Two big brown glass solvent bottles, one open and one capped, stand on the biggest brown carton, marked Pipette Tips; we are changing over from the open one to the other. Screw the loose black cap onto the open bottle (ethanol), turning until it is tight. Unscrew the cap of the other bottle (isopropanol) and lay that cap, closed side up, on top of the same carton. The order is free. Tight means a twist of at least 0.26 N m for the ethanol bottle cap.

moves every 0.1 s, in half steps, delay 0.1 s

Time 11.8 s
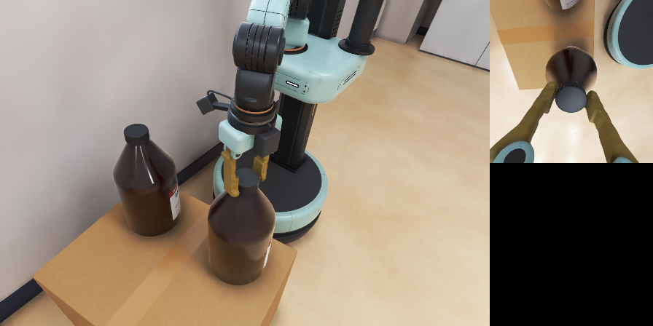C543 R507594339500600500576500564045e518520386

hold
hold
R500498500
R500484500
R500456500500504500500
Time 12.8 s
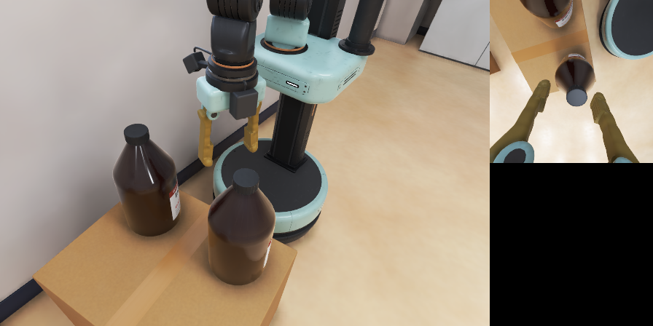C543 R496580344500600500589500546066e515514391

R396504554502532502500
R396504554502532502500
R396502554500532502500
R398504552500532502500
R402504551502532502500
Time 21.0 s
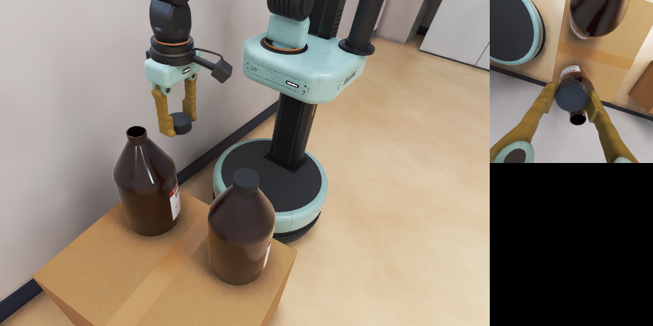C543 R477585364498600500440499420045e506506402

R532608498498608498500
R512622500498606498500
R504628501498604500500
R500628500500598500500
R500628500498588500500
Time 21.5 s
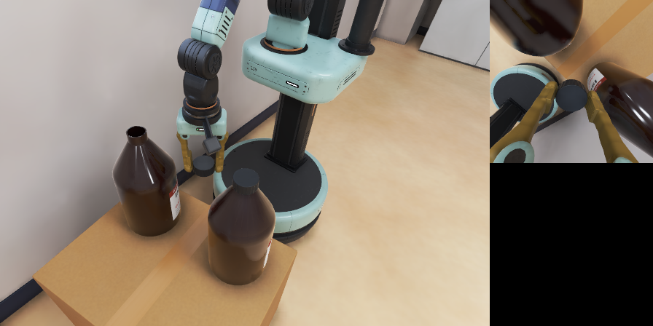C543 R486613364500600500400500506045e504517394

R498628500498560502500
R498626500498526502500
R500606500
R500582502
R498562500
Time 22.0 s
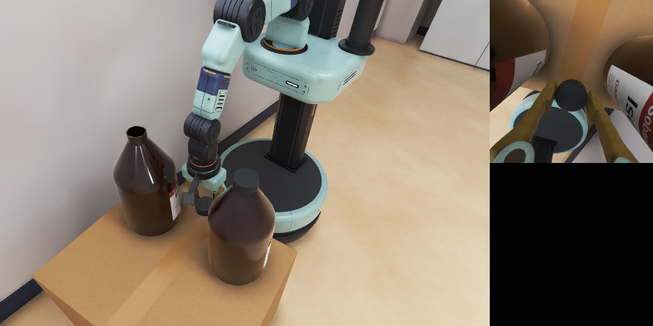C543 R486645364500600501413500548045e501544388

R498550500
R500532500
hold
R500502500
hold
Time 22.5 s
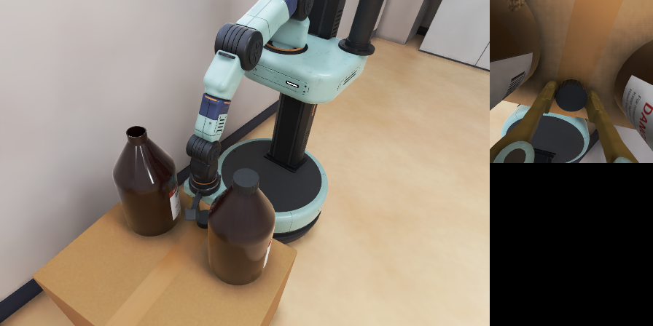C543 R486656364500600500412500548045e501555388

hold
hold
R500500500500500500515
hold
hold
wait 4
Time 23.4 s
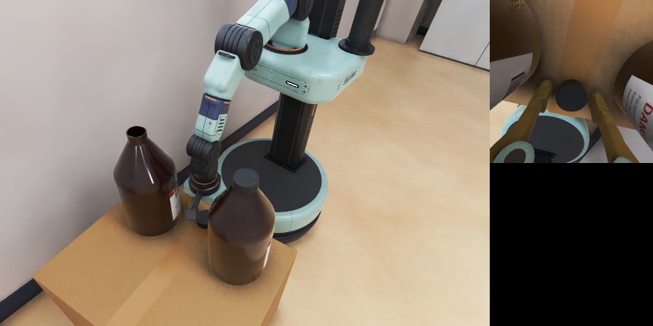C543 R486656364500600500412500548060e501555388

R500478500
R500448500
R500414500
R500390500
R500376500
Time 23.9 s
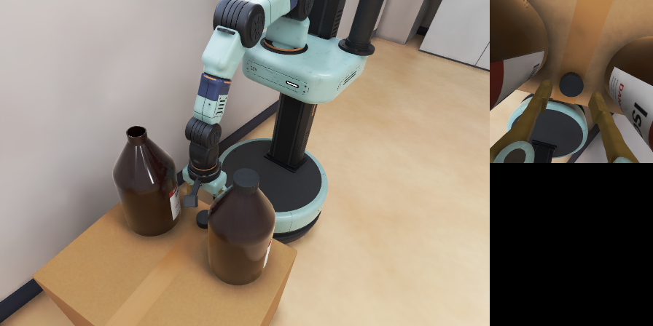C543 R486643364499600499412500548060e501544388

R500374502502500498508
R500374502
R500374502502500500529
R500376502
R500378502502500500540
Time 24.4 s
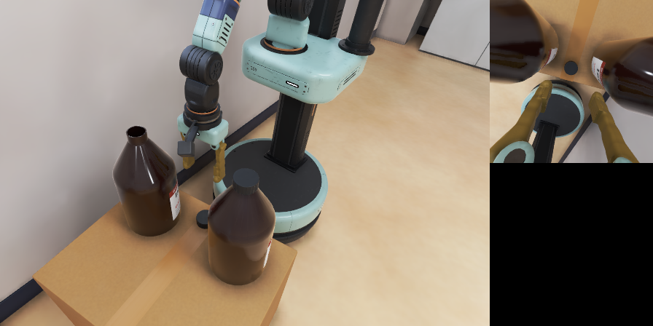C543 R486609364499600499412500548066e504516394

R500398500
R500424500
R500456500
R500482500502500498500
hold
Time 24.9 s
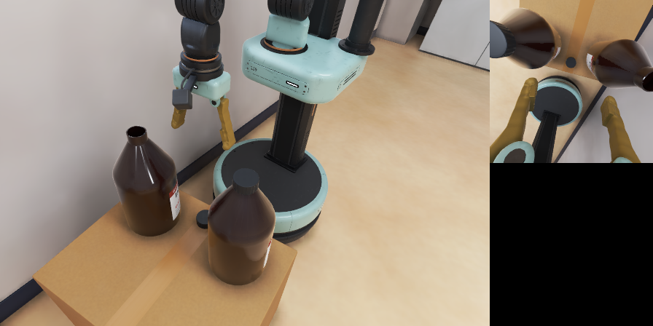C543 R486589364499600499412500548100e509505402

hold
hold
hold
hold
hold
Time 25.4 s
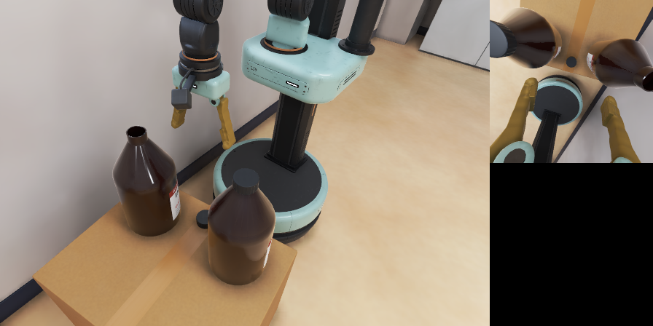C543 R486589364500600500412500548100e509505402

hold
hold
hold
hold
hold
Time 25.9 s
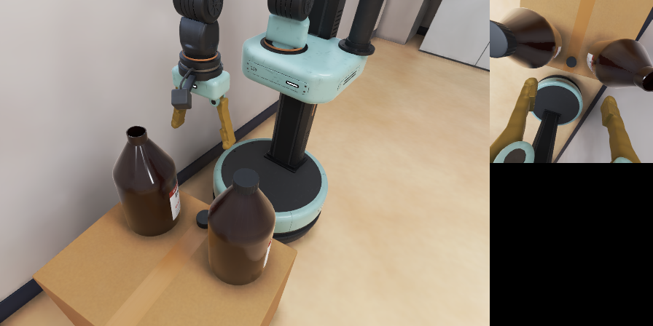C543 R486589364500600500412500548100e509505402

done
